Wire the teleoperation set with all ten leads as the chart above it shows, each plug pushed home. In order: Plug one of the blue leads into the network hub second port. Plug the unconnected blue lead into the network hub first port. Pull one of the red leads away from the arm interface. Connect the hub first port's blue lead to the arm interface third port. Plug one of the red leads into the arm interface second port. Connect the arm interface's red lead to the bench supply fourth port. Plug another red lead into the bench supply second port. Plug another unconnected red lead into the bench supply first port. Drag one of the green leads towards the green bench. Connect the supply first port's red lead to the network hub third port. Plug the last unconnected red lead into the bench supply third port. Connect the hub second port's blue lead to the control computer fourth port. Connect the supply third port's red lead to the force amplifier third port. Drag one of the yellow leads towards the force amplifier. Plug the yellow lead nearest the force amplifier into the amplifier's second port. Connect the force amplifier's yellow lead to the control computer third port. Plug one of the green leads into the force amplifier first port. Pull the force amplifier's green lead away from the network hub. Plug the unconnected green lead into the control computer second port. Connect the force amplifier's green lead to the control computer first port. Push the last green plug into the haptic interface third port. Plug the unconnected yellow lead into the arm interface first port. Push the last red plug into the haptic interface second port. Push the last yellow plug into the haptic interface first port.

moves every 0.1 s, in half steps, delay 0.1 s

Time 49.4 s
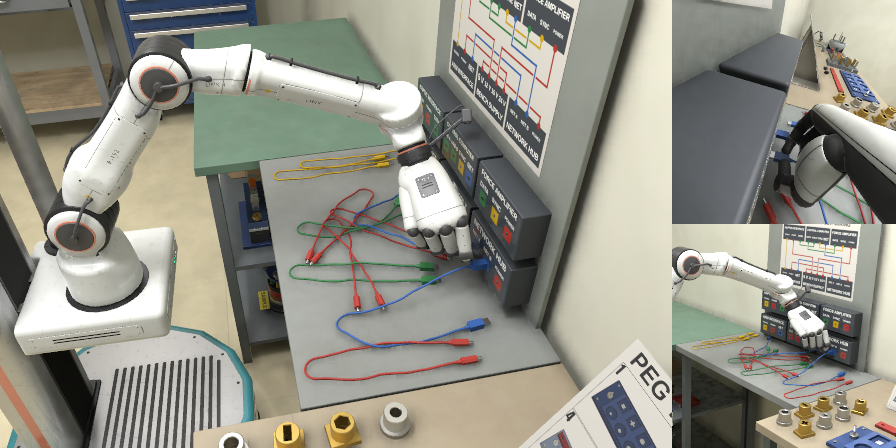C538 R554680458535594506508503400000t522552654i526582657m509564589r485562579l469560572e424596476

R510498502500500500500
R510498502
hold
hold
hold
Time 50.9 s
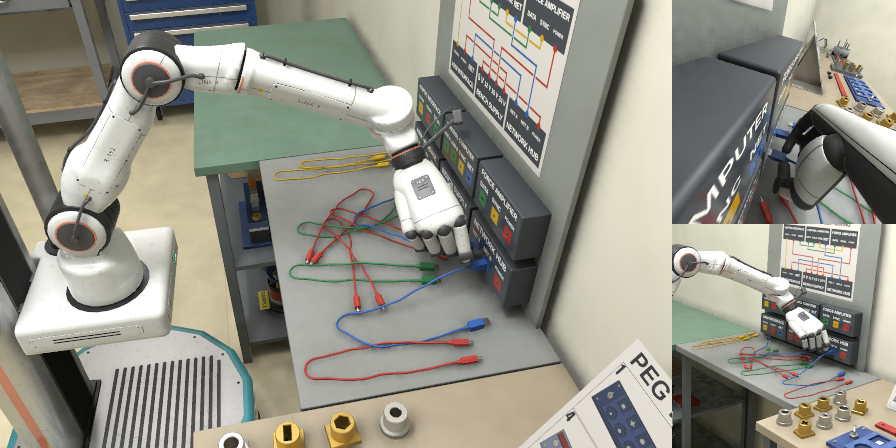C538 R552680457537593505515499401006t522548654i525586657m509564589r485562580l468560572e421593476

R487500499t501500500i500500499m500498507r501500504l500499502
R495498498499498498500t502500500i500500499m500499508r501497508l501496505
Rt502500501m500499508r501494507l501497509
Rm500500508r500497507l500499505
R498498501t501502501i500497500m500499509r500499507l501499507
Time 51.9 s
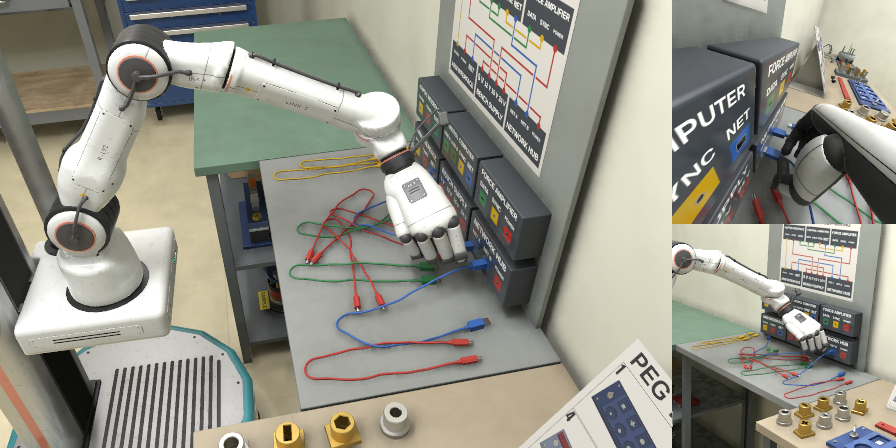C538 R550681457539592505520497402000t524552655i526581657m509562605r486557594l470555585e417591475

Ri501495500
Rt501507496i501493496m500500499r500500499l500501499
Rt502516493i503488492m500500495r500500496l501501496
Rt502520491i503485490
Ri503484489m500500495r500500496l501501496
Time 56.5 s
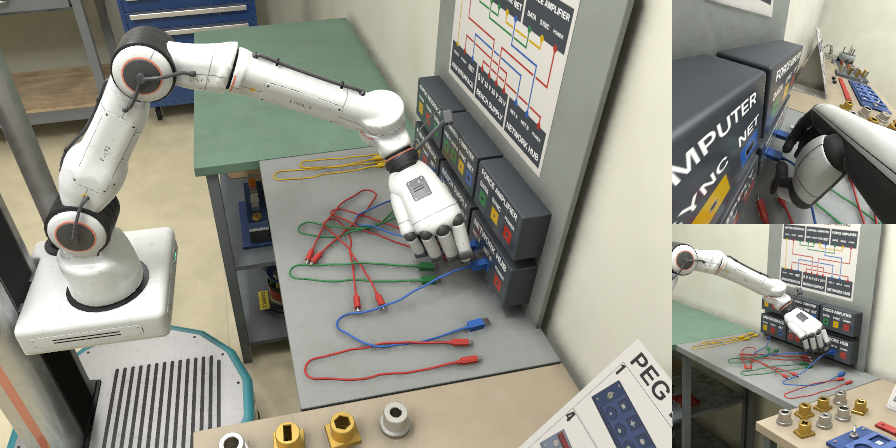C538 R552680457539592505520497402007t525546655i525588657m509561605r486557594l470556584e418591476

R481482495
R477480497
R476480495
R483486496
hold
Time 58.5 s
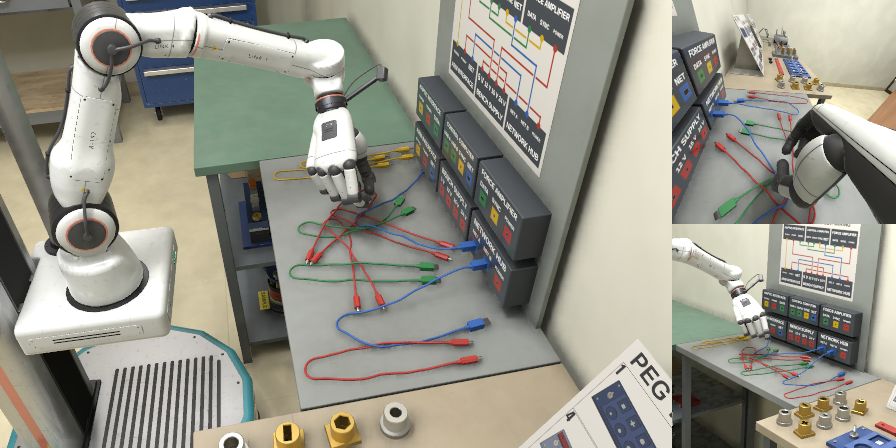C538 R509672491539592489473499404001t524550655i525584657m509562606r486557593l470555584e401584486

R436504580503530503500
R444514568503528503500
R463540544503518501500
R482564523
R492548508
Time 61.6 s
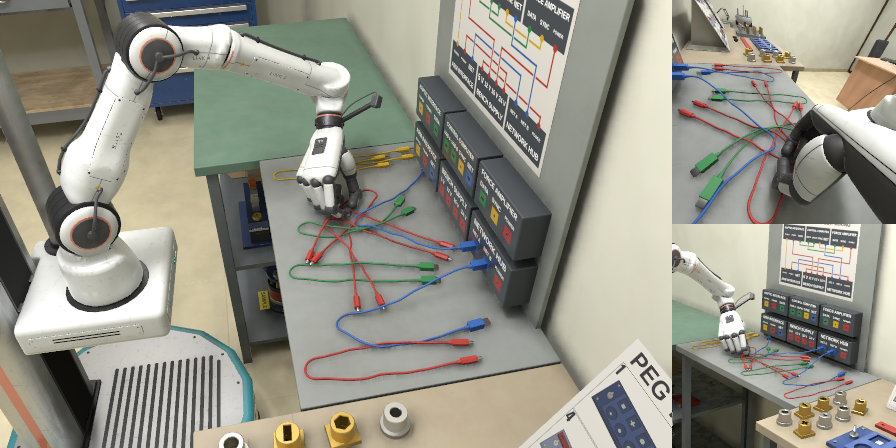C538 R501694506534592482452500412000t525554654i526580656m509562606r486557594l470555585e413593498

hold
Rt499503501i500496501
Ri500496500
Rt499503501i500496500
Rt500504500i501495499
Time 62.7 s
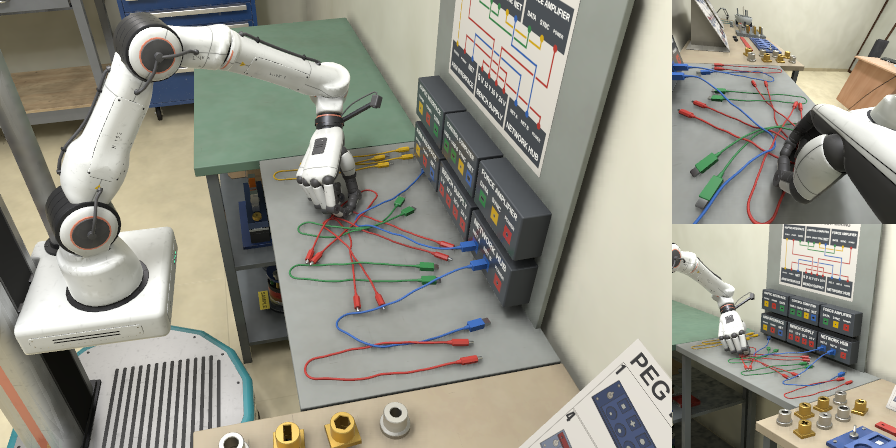C538 R501694506534592482452501412000t525557654i527574657m509561601r486557590l470556581e413593498

Rr500500496
Rm500500496r500501496l500501497
Rm500500496r500501496l500501497
Rm500500496r499501496l500501497
Rm500500496r499501496l500501497
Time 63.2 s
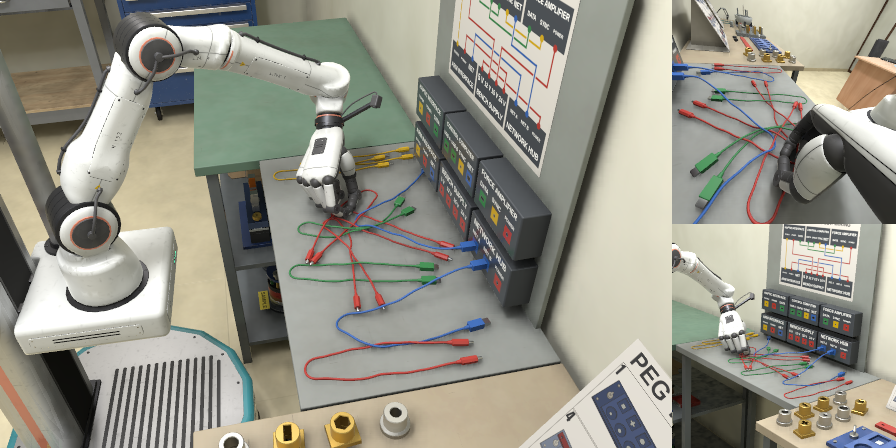C538 R501694506534592482452501412000t525557654i527574657m510562594r486558584l470557576e413593498

Rm500501496
Rr500502498l500501498
Rm499502498l500501499
Rr500502499
Rr499502499
R497494497
R495484498
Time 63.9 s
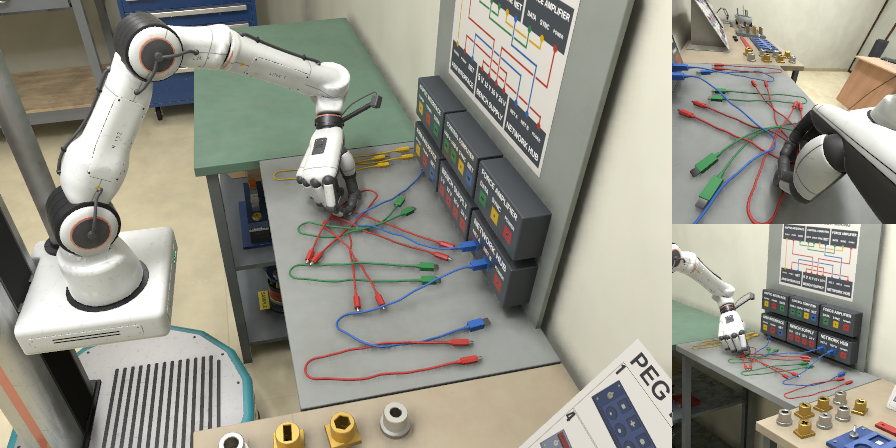C538 R501694506534592482452501412000t525557654i527574657m509564589r486560580l469559572e413593498

R484482498t501509496i502491495
R469486498t500506497i501494496m500500499
R462492497500496500500t500505498i501495497
R458496494500490500500t500506497i501494496
R456498493500488500500t500507497i501493496
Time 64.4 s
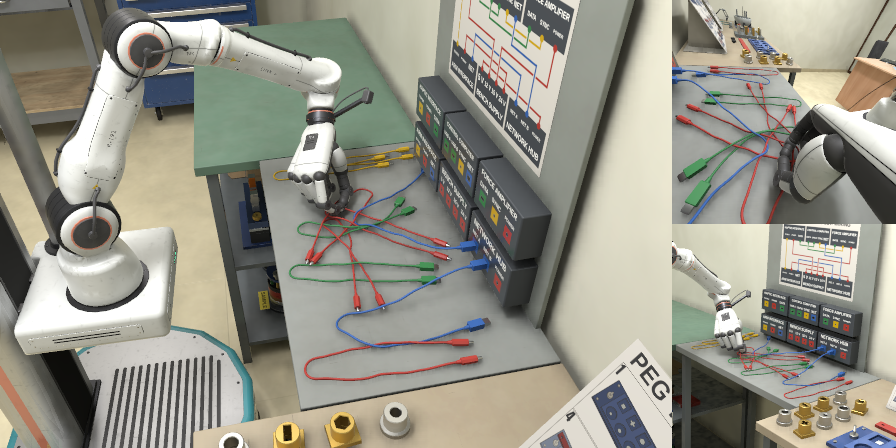C538 R496691506535592482453500412000t525557655i526574657m509564588r485561579l469559572e408590496

R456498493500486500500t501508496i502492495m500500501
R456498495501486502500t501509495i502491494
R456498495501486502500t501510495i502490494
R456498493498488501500t501511494i502489493
R458498494498488501500
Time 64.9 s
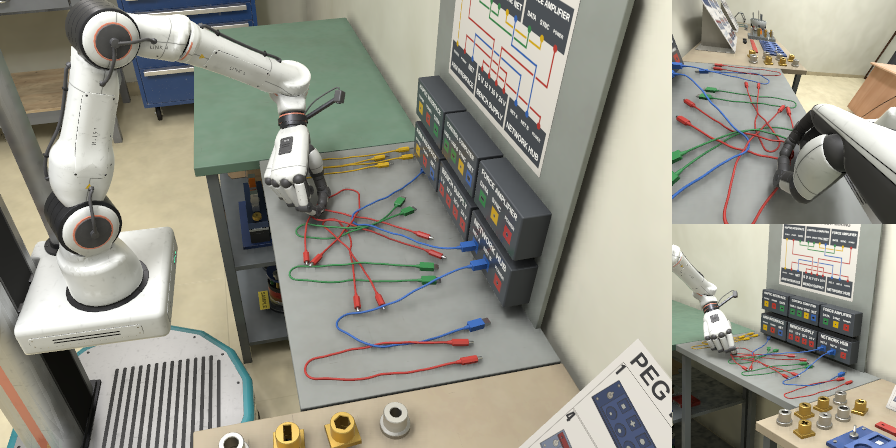C538 R484691505537592487466501406000t525557655i527574657m509564589r485561579l469559572e396584491

R476500495501492502500
R492500497
hold
Rt500508496i501492495
Rt500505498i501495497m500501499
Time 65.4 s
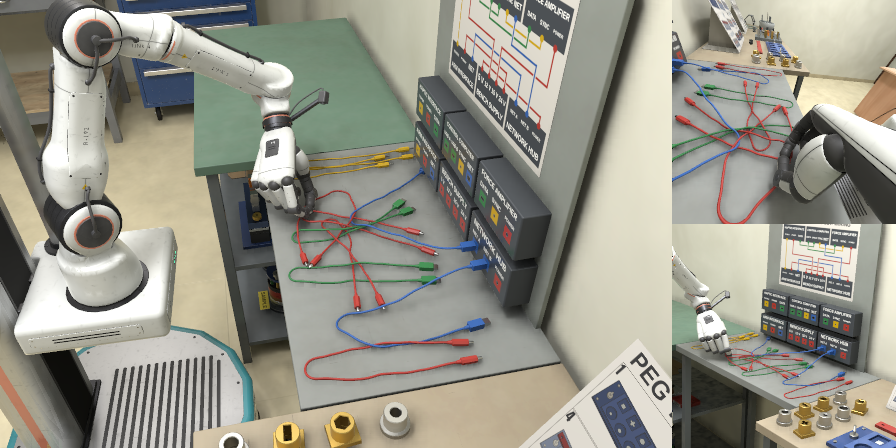C538 R478691504537592489471500404000t525557655i527574657m509564589r485561579l469559572e391582488

R499500498t500504498i501496497m500500501
R499506498t500500499i500501498m500501504r500499502l501499502
R499510498t499494500i499508499m500500509r500497509l501497508
R499508498t500492500i499510499m500498514r500497513l501497511
R499500498t500492501i499509501r500498510l501498509
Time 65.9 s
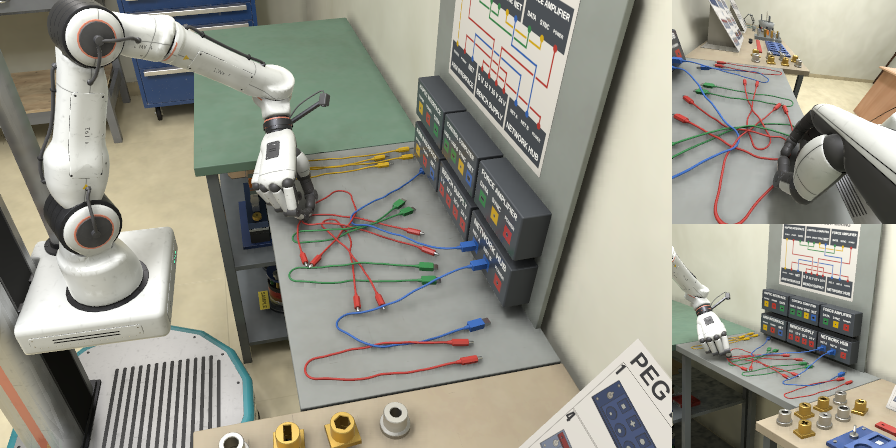C538 R479693504537592489471500404000t524554654i526579656m509564595r486558585l469557578e392582488

R497492499t500496500m500498505r500499506l501499505
R499474498m500500503
R502448499
R507438501500498500500
R518450505500496500500
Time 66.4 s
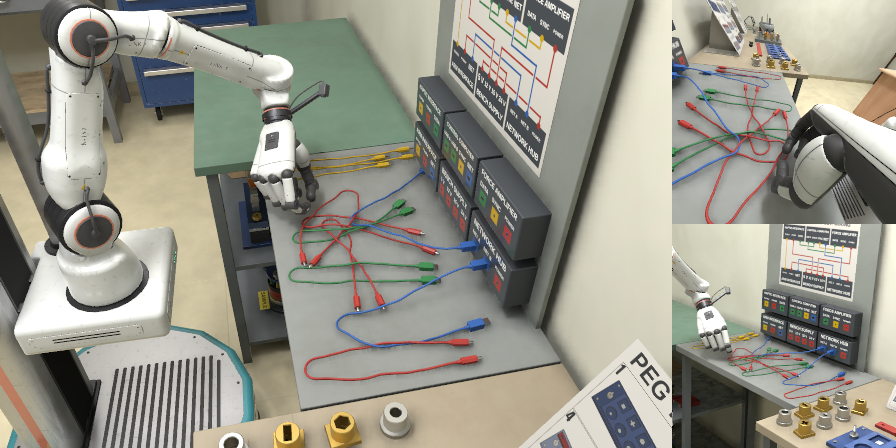C538 R479685504537592489471500404004t524548654i525586657m509562605r486557594l470555585e390581487

R525472509499490498500
R528488510499478498500
R530494509499470498500
R536496513500466500500i500499499
R543498514500466500500
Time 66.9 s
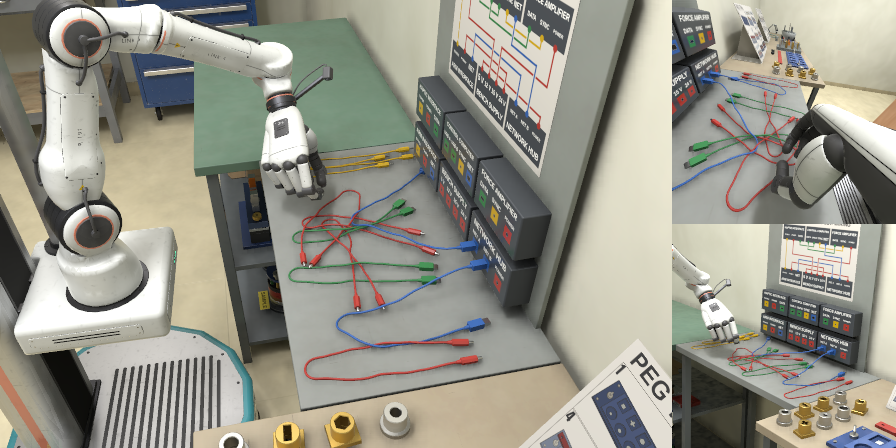C538 R486679508538592496490500401004t524548654i525586657m509562605r486557594l470555585e388580485

R546498515501468497500i500499500
R546498515501466497500
R544496516501466497500
R544496516502468499500
R547496517502468499500
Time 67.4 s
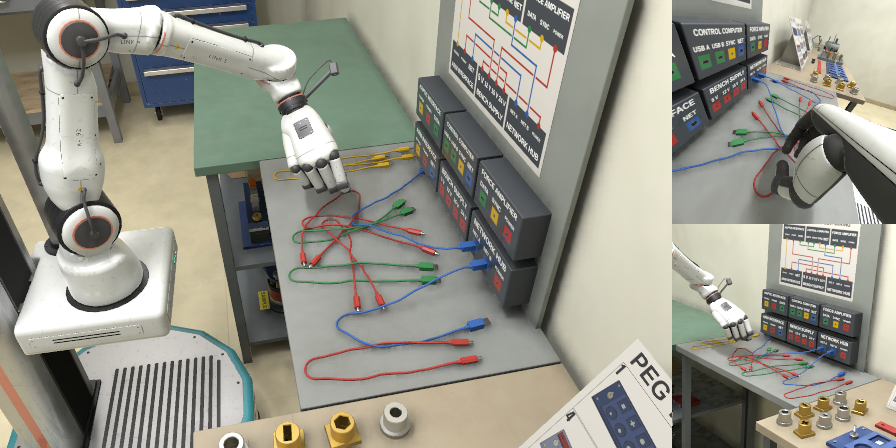C538 R499679513538592508521500402004t524548654i525585657m509562605r486557594l470555585e387580484

R546496515501466497500
R540496513501466497500
R540498513501468497500
R549502514501474497500
R559510516501482497500
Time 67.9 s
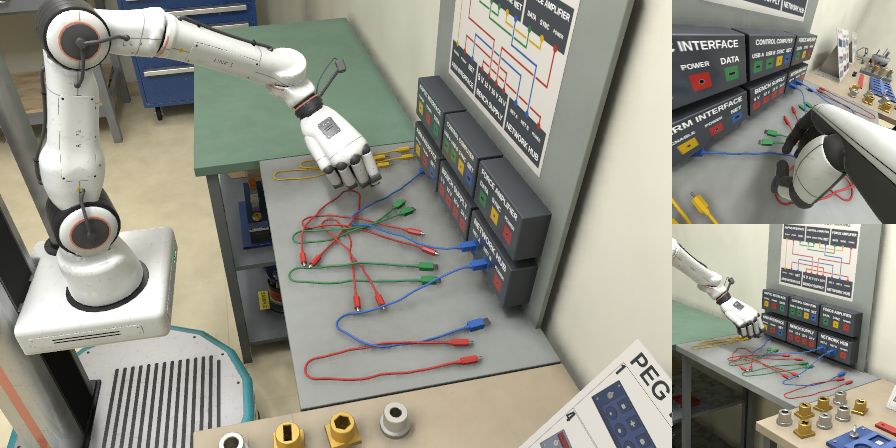C538 R512679519533592519550500413004t524548654i525585657m509562605r486557594l470555585e389580482

R563518514
R552518510
R528508503
hold
hold
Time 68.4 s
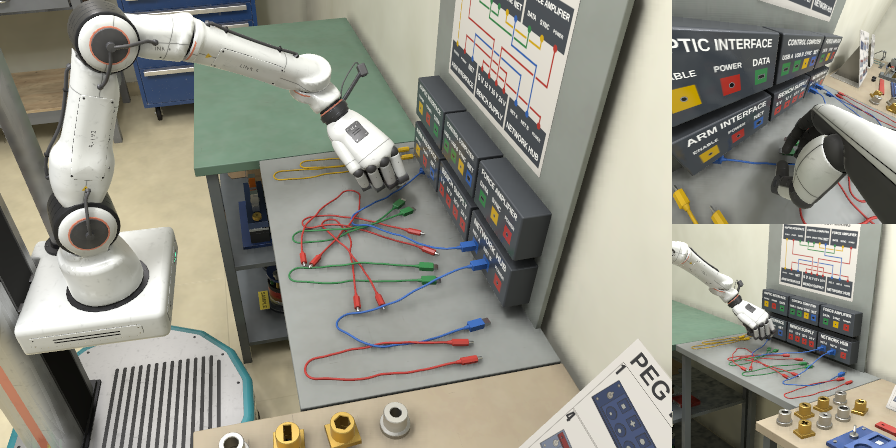C538 R524683522532592522554501416004t524548654i525585657m509562605r486557594l470555585e399584487

hold
R514508512500488500500
R527518523500476500500
R529524522500476500500
R523520518501480497500
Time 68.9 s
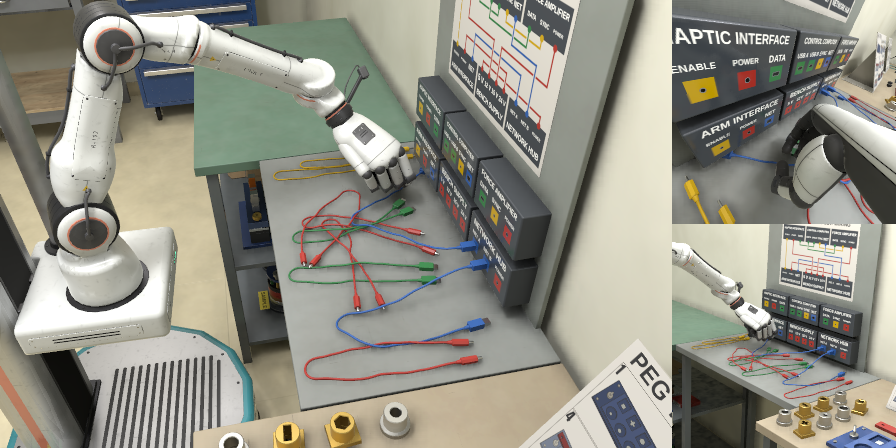C538 R528685526530592525563500423004t524548654i525585657m509562605r486557594l470555585e401584487

R514524512501488497500
R505530502
R499526498
R499520498
hold
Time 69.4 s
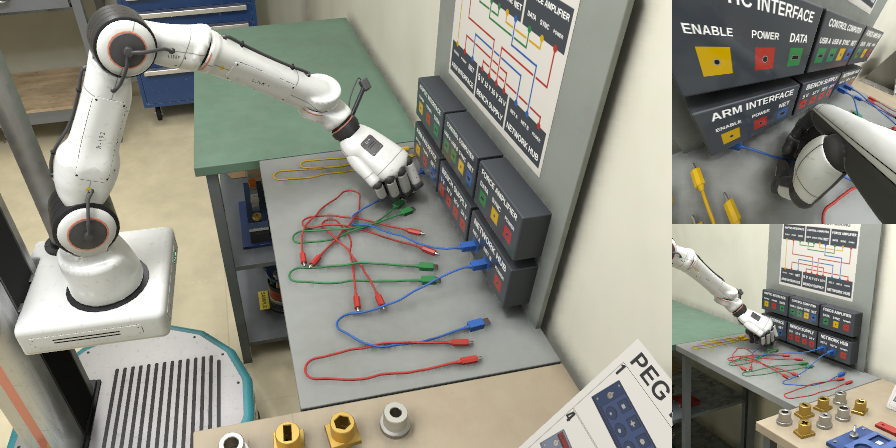C538 R531693528529592527569500427004t524548654i525585657m509562605r486557594l470555585e405586489

R497502499
hold
hold
Rt500502500i500497500
Rt500504500i500495500
Rt500504500
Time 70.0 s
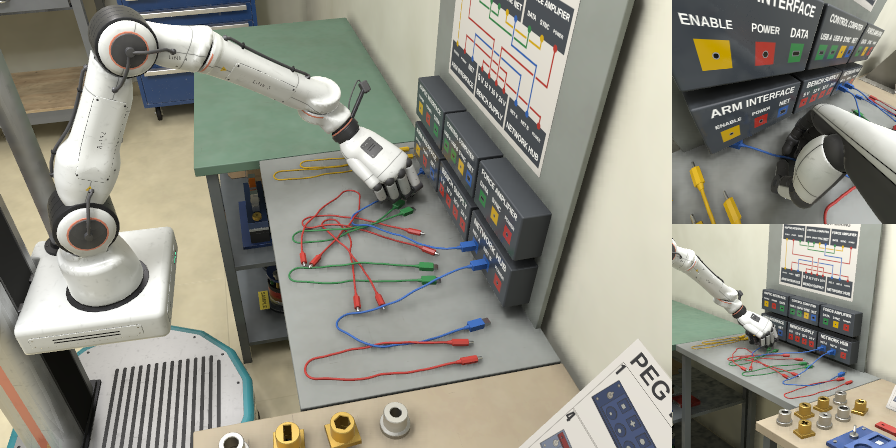C538 R531694528529592527569500427002t525549654i526583657m509562605r486557594l470555585e406587489

Rt500504500i501495500
Rt500503500i501495500
Rt500503500i501495500
Rt499503500i500495499
Rt499503500i500495499
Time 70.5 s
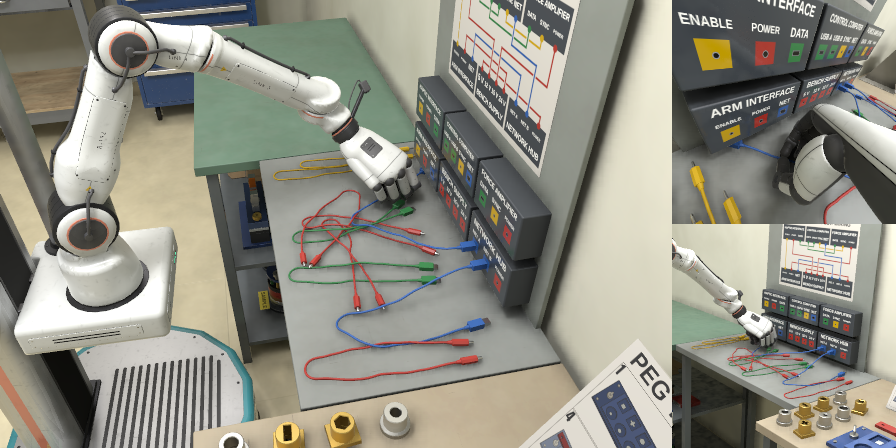C538 R530694528529592527569500427000t525555654i527576657m509562605r486557594l470555585e406587489

Rt500504500i501495499
hold
Rt500499500i500499500
Rt500504498i500495497m500500499r500500499l500500499
Rt500508496i501491495m500499495r500500496l501500496
Rt501511494i502489493
Rm500500495r500500496l501501496
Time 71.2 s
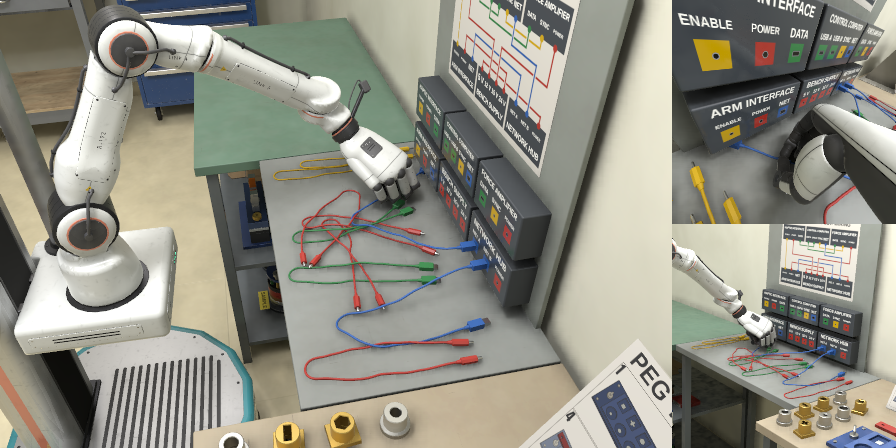C538 R530694528529592527569500427000t525556655i527574657m509562604r486557592l470555583e406587489

Rm500500495r500500496l501501496
Rt501511495r500501496
Rm500500496r500501496l501501497
Rm500500496r500501496l500501497
Rm500500496r500501496l500501497
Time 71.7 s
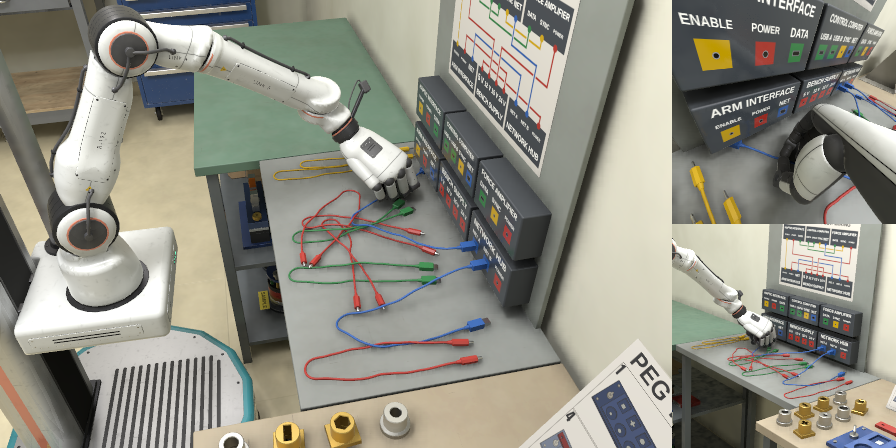C538 R530694528529592527569500427000t525556655i527573657m510561596r486557586l470557578e406587489

Rm500500496r500501496l500501497
Rm500501497l500501497
Rm500501497r499502498l500501498
Rm500502498r499502498l500501499
hold
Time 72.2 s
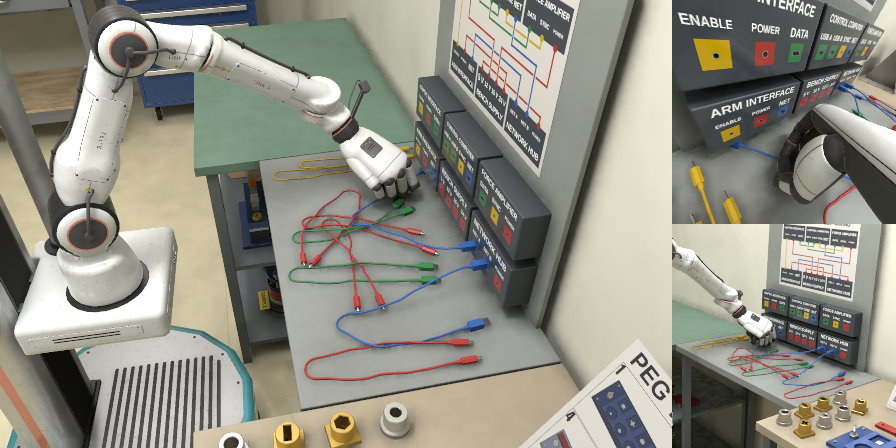C538 R530694528529592527569500427000t525556655i527573657m510563590r486559580l469559573e406587489

R498498496r500502499
R495490493
R486484488
R474486481t501509496i502491495
R467494473t500506497i501494496
R462496473500502500500t500505498i501495497
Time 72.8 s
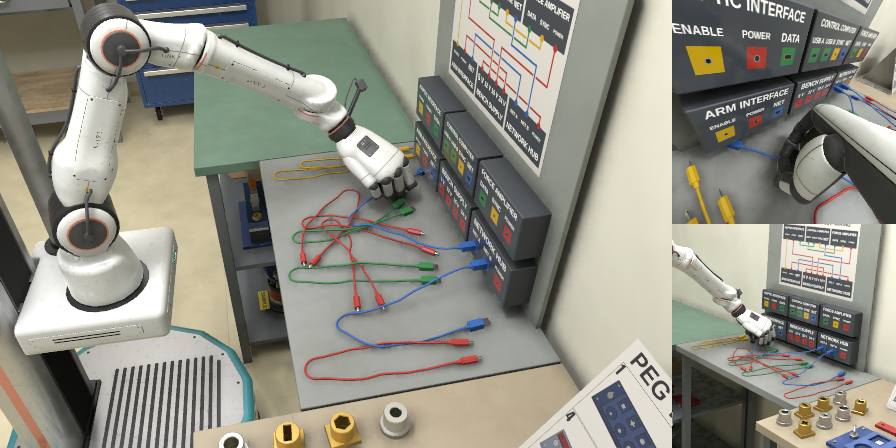C538 R528692526529592527569500427000t525556655i527573657m510564589r486561580l469559572e402585487

R460496478500506500500t500506497
R458498479500508500500t500505498
R458498479501508502500t500506497i501493496
R460498478501506502500t501507497
R460498478500506500500
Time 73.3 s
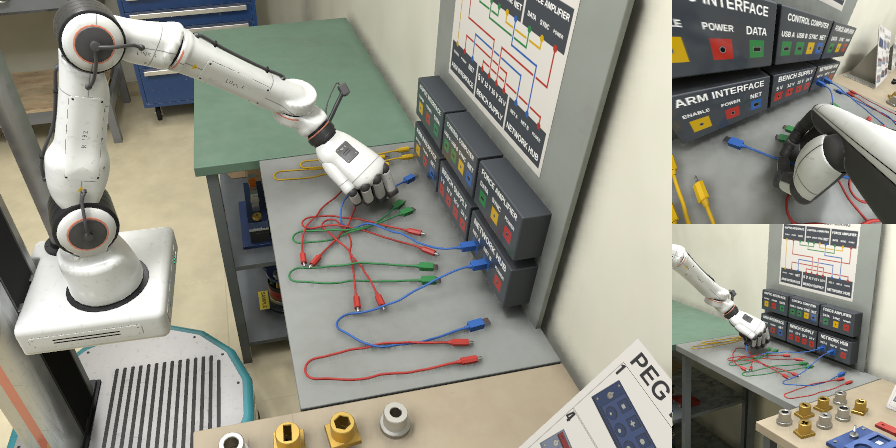C538 R517691519531592526565500424000t525556655i527574657m510564589r486561580l469559572e394582483

R459498476498506501500t500505498i501495497
R463496479499506503500
R477498488501504502500t500506497i501494496
R491500495t501508496i502492495
Rt500506497i501493496
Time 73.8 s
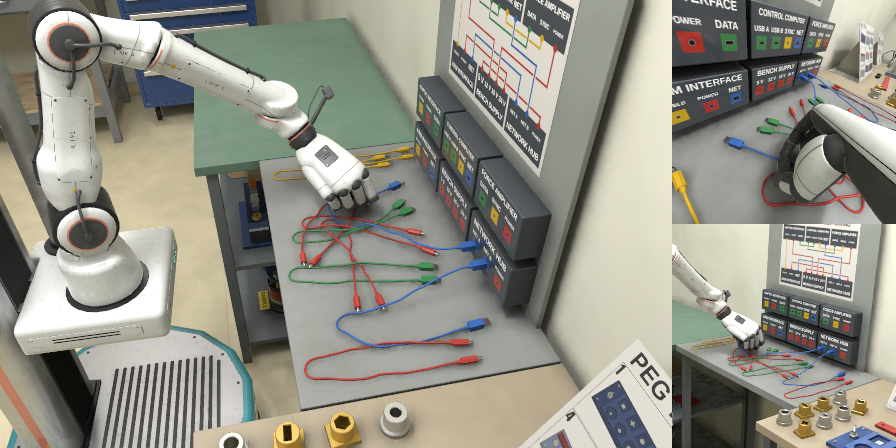C538 R508691514532592524561500421000t525556655i526574657m510564589r486561580l469559572e387579480

Rt500505498i501495497
hold
hold
R499500498
R499504498t500502498i500498498m499500503r500499502l501499502
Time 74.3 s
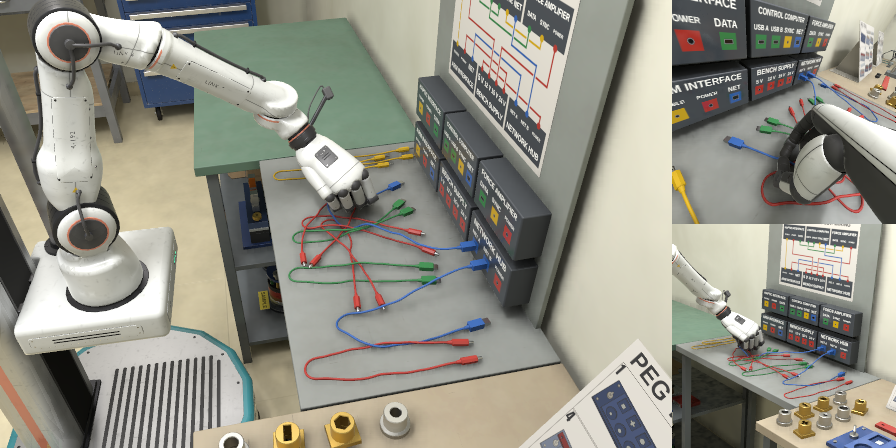C538 R508691514531592524561500421000t525556655i526574657m510564589r486561580l469559572e387579480

R499504498t500496499i499506499m500496506r500498506l502497504
R498504501t500491500i499512499m499499513r500497511l501497510
Rt500491501i499512500m500499508r500498507l500498506
R499500498m500500505l500499504
Rt500498500m500500503r500500503l500500503
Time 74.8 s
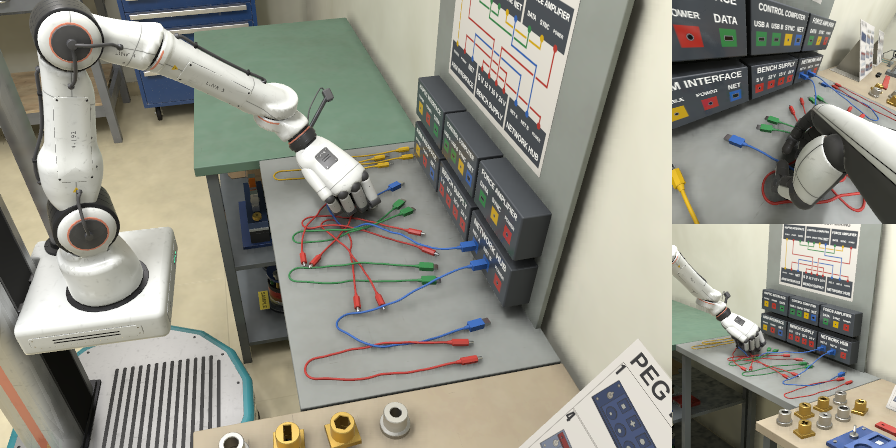C538 R508692514532592524561500421005t525548655i526586656m509562600r486558589l470556581e387580480

hold
Rm500500503r500500503
Rm500500503r500499502l501500501
R497494499
R493470499
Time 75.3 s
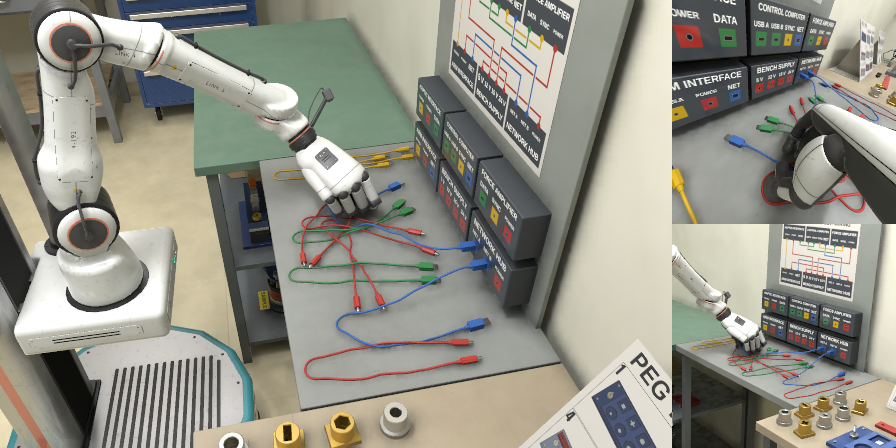C538 R508692514531592524561500421006t525546655i525587657m509561605r486557593l470556584e387580480

R491446499
R503432507
R521436519500502500500l500500501
R545458533498504501500
R560488539
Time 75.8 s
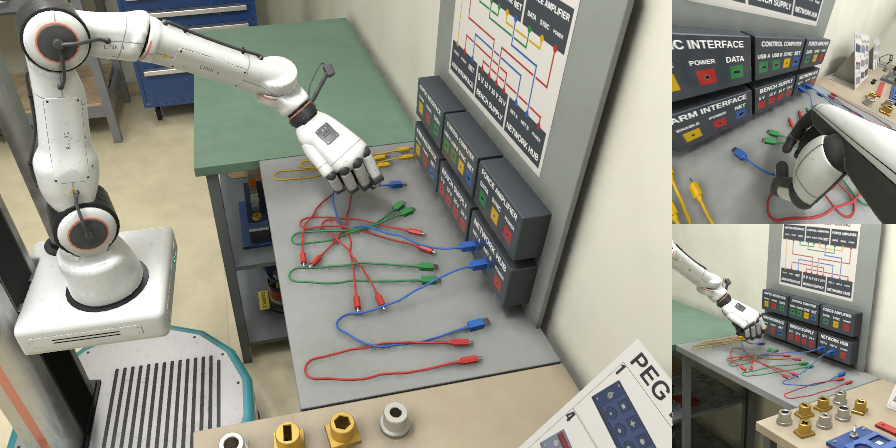C538 R509679516532592524560500420006t525546655i525587657m509561605r486557594l470555584e383579478

R553516532500502500500
R533532521502502499500
R513522510
R503506501
hold
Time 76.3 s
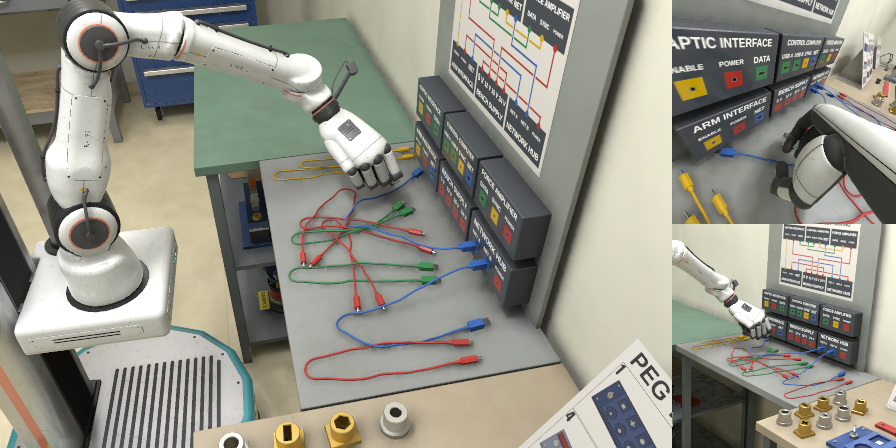C538 R520682523532592523558500419006t525546655i525587657m509561605r486557594l470555585e395582485

hold
R486480487500502500500t500502500i500498500
R473466479500504500500t500502499i500498499m500501499l500500499
R477470477500516500500t500502500i500498500m500501500
R489490481500528500500t500502499i500497499r500500499
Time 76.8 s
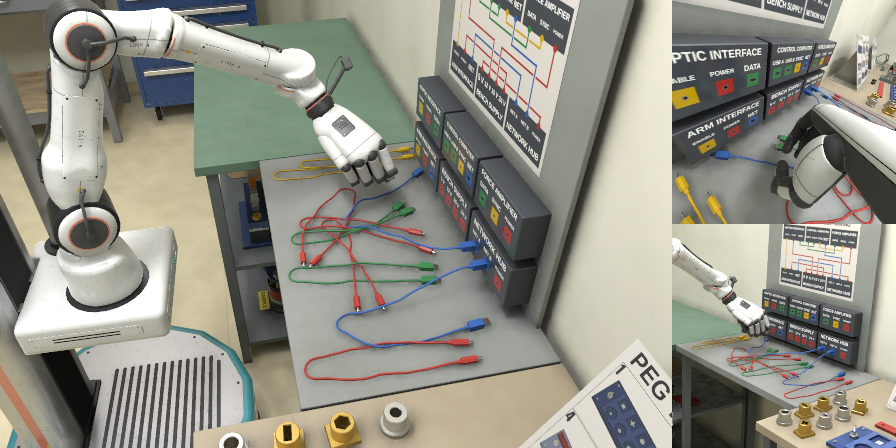C538 R517677520533592522556500417004t525548654i525586656m509562605r486557594l470555585e391581483

R495498478500532500500t501506498i501494498m500500496r500501496l501501497
R492498471500532500500t500501500i500499500m499500500r500501500l501500500
R490494467500534500500t499498501i499502501m500500501
R490494467500534500500m500500503
R492496466498534501500r500500501l500500501
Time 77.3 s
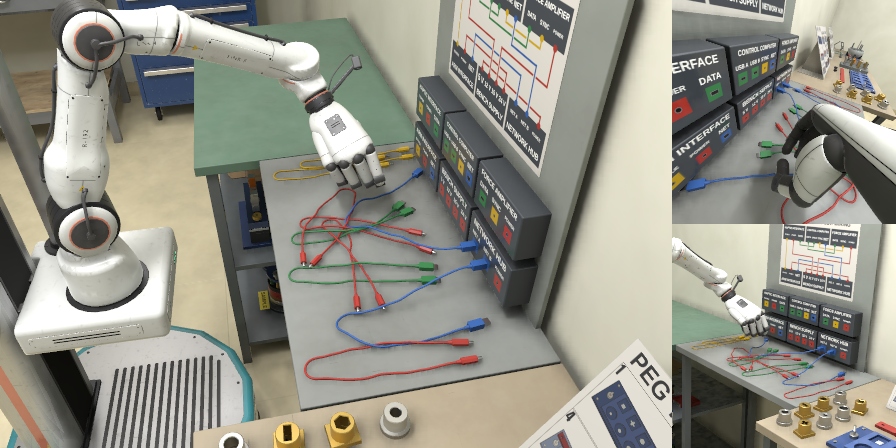C538 R515676513538592512528501404002t524550654i525584656m509562605r486557593l470556584e394582485

R494498466499534503500
R493496468501534502500
R492496466500532500500
R492496466500532500500
R492496466500534500500
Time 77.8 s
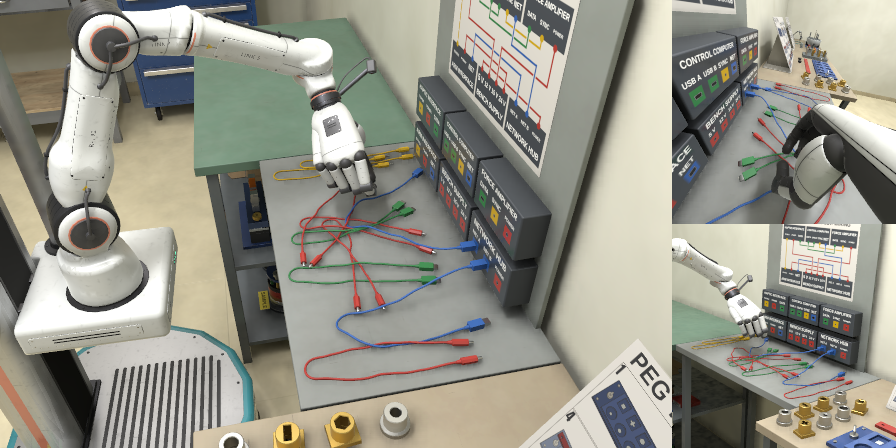C538 R513675503540592500497501400004t524548654i525585657m509562605r486557594l470556585e399584487

R492496466498534501500
R492496466498534501500
R493496468500534500500
R493496468500532500500
R493496468500532500500
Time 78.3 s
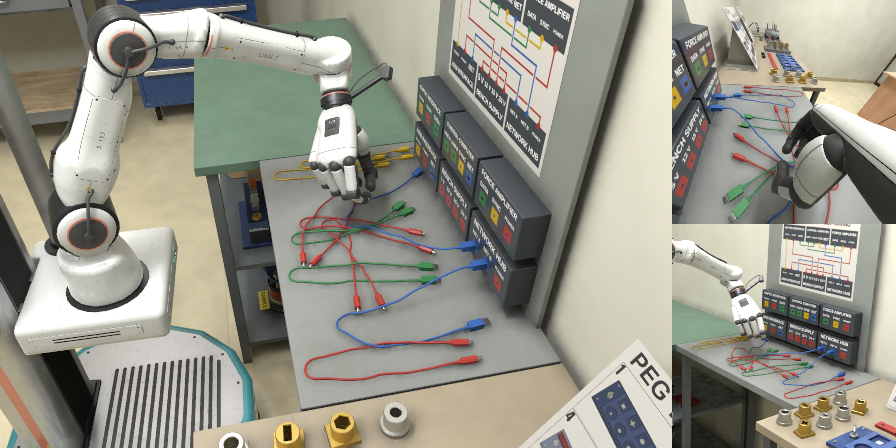C538 R511674494538592487466501406004t524548654i525585657m509562605r486557594l470556585e405587489

R494500470501532502500
R495516474499526503500
R495530478498518501500
R496522486499510498500
hold
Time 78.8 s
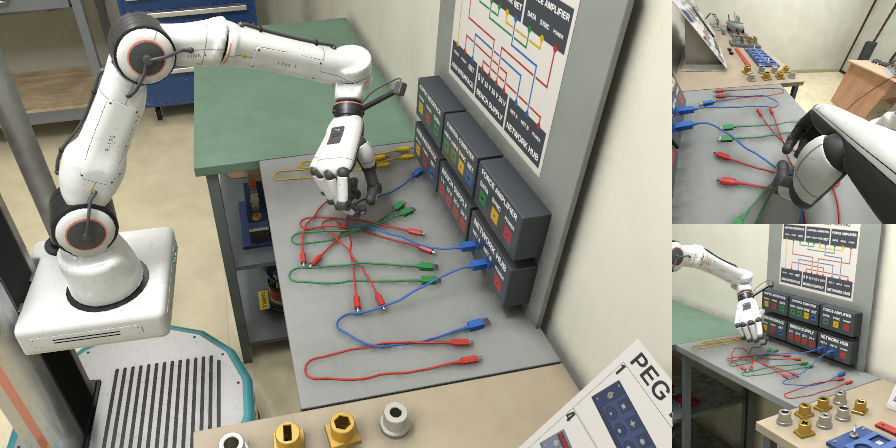C538 R509678487533592479445500417004t524548654i525585657m509562605r486557594l470556585e413590490

hold
hold
R514522487501504502500
R527544477501506502500
R523552482501504502500
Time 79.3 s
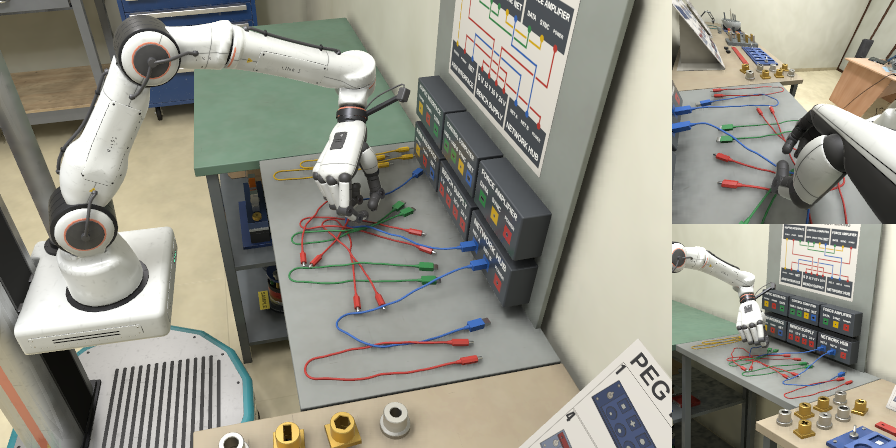C538 R512681485532592478443500418004t524548654i525585657m509562605r486557594l470556585e415592490

R508542492
R499530498
R497520499
R497508499
hold
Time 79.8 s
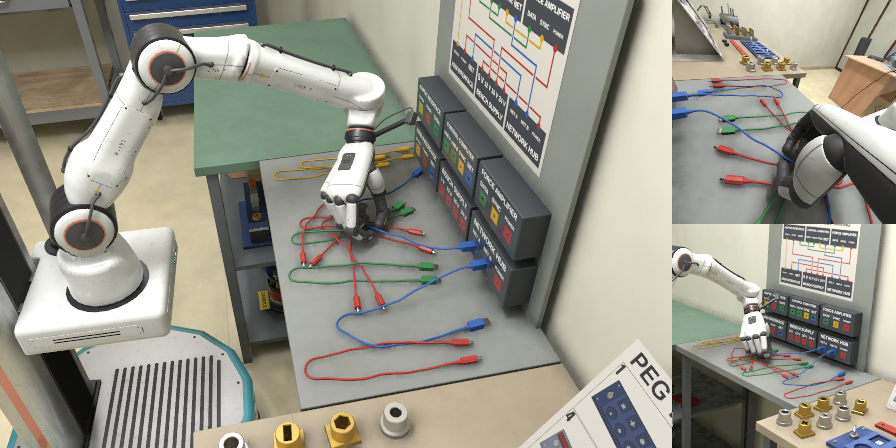C538 R514691483531592478442500419004t524548654i525585657m509562605r486557594l470556585e420595491

hold
Rt500504500i500497500
Rt500506500i500495500
Ri501495500
Rt501504500i501495500
Ri501495500
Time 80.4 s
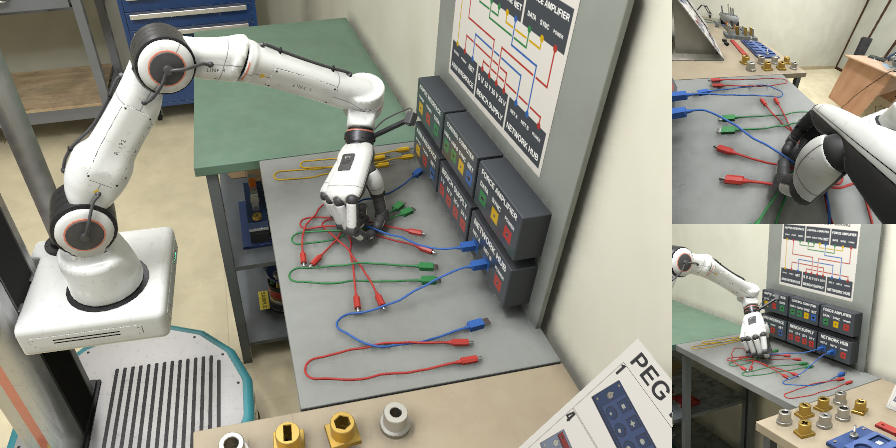C538 R514691483531592478442500419000t524553654i526581657m509562605r486557594l470556585e420595491

Rt500503500i500495500
Rt500503500i500495500
Rt500504500i500494499
Rt500505499i501494498
Rt501504498i501496498
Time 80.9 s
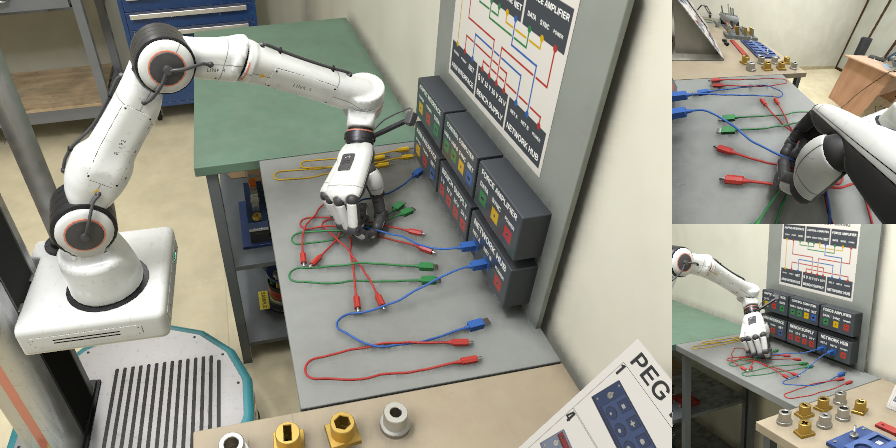C538 R514691483531592478442500419000t524555656i526576658m509562605r486557594l470556585e420595491

Rt502508496i502492495m500500496r500500496l500500497
Rt502512494i503488493l501500496
Ri502488493m500500495r500500496
Rt501512494m500500495r500500496l501501496
Rr500500496
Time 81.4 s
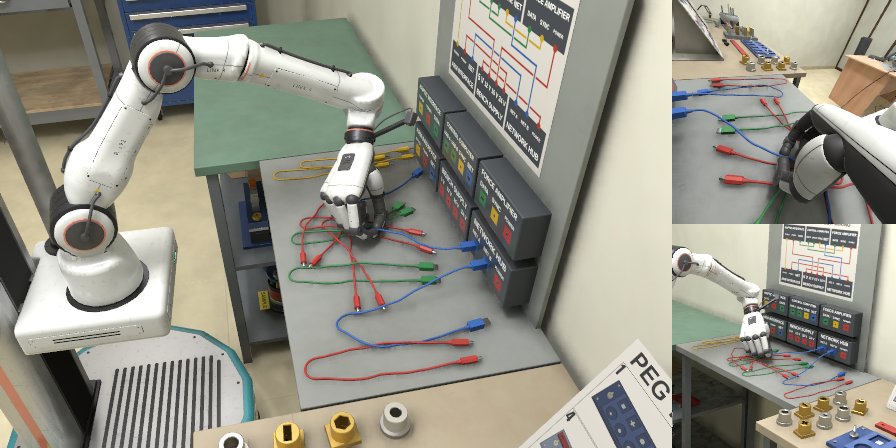C538 R514691483531592478442500419000t525556655i527575657m509562600r486557589l470556581e420595491

Rm500500496r500500496l501501497
Rt501511494m500500496r499501496l500501497
Rm500500496r499501496l500501497
Rm500500496r499501496l500501497
R499500498m500501496r500501497l500501497
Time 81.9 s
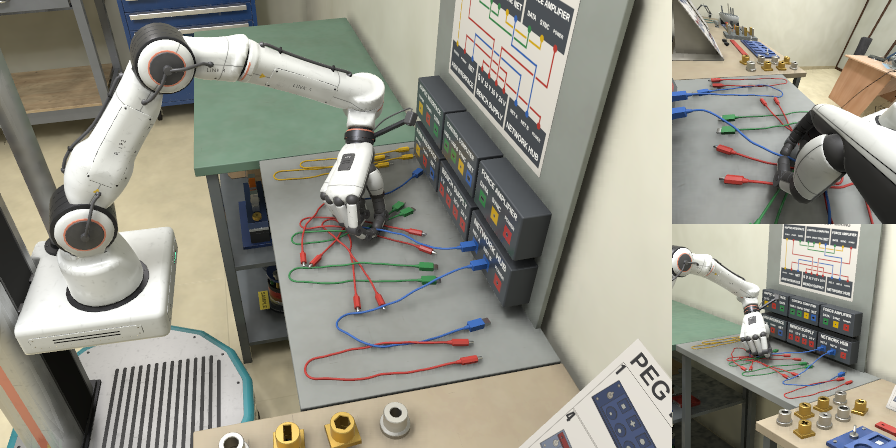C538 R514691483531592478442500419000t525557655i526575657m509562593r486558583l470558575e420595491

hold
Rm500502498r500502498l500501498
hold
R497498497m500501499r499502499
R489496481500498500500r499502499
R482494464500494500500
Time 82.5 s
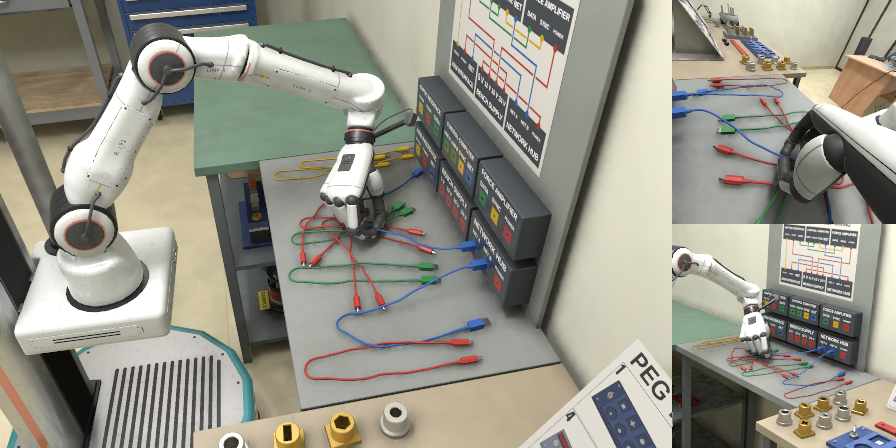C538 R513691483531592478442500419000t525557655i526575657m509564589r486560580l469559572e420595491

R478492455500494500500
R478492455500494500500
R480494454500494500500
R483494455500494500500
R487496454498494501500
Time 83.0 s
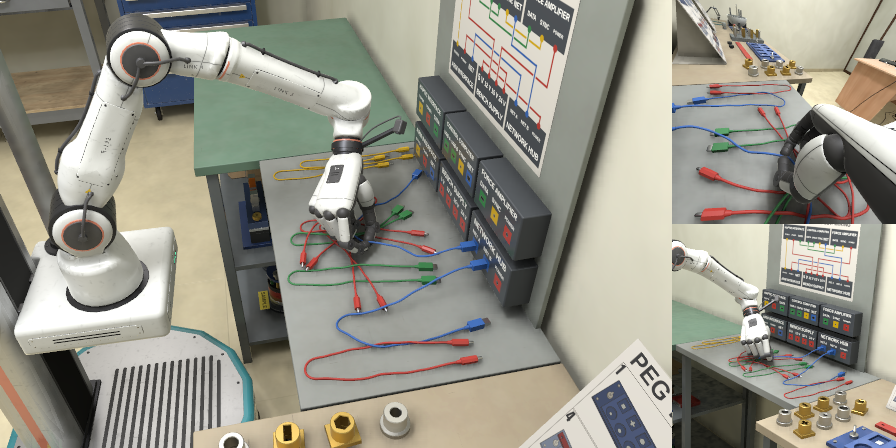C538 R509690471533592480447501415000t525557655i526575657m509564589r485561579l469559572e413589485

R487496455498496501500
R490498456500496500500
R493498457500494500500
R492498456500494500500
R491498458500496500500
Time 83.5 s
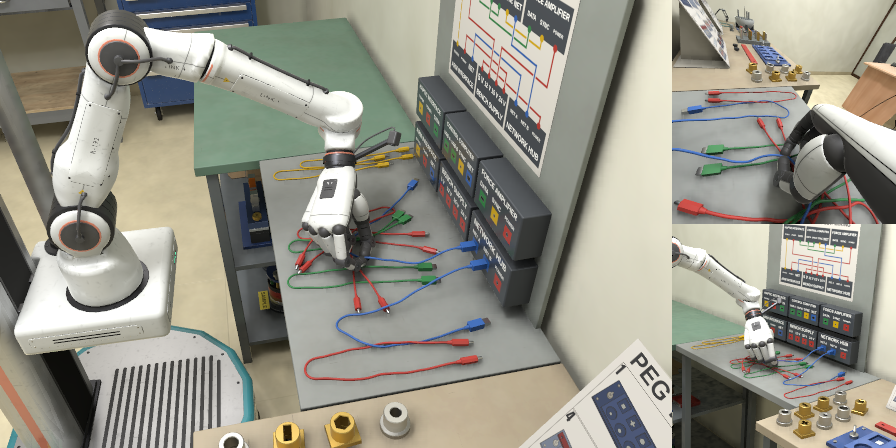C538 R506690459534592482452501412000t525557655i526575657m509564589r485561579l469559572e407586480

R493496475
hold
R497498499497500499500
hold
hold
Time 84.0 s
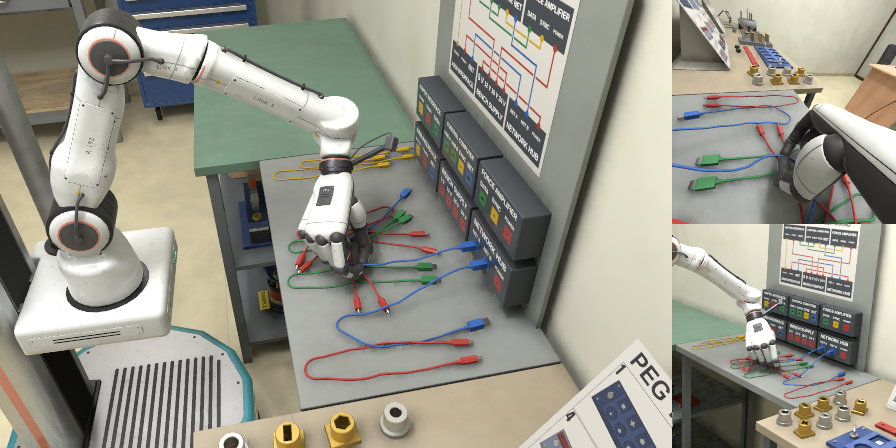C538 R506690454534592482454500411000t525557655i526575657m509564589r485561579l469559572e405585478

R500498500
R500500500
R499504498t500505496i501495496m500498504r500499502l501499502
R499508498t500496499i500505499m500499505r500497509l501497507
R497508499t500491500i499511500m499498514r500499509l502495508
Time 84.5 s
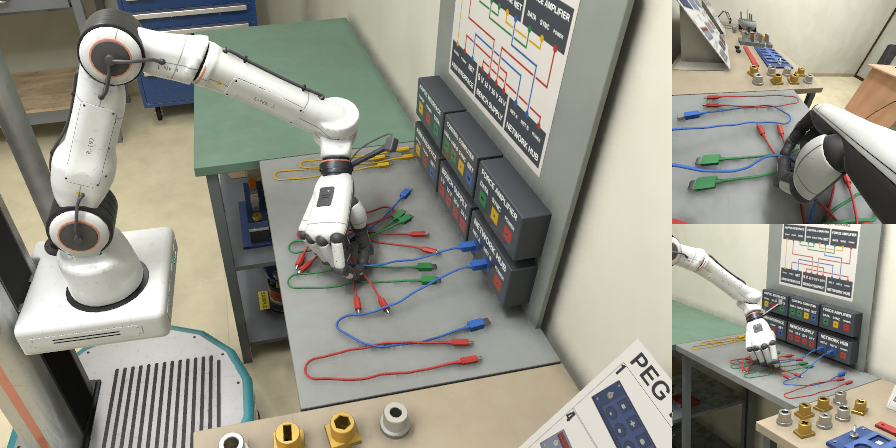C538 R506690454535592482453500411000t525556654i526576656m510563591r486560581l469559573e405585478

Rt500490501i499511501r500499506l501498509
R498492501i499508501r500500503
R500478500i499502500m500500503r500500503l500501504
R499460498m500500502r500500503
R496450500r500500503
